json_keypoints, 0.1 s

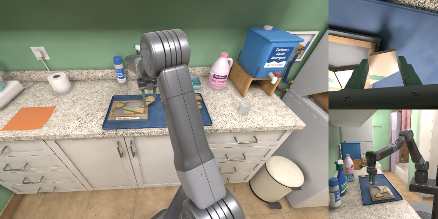R 433 496 942, 0 0 -100, 78 -62 0, 51. Camera -99 49 1466, 62 41 -67, 55 -84 0
{"arm": {"points": [432.6, 496.2, 1061.6, 405.1, 517.9, 941.5, 460.9, 473.8, 941.8]}}

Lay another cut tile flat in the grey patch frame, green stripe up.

{"arm": {"points": [404.4, 523.8, 1060.7, 386.4, 548.1, 940.6, 422.7, 498.4, 940.9]}}
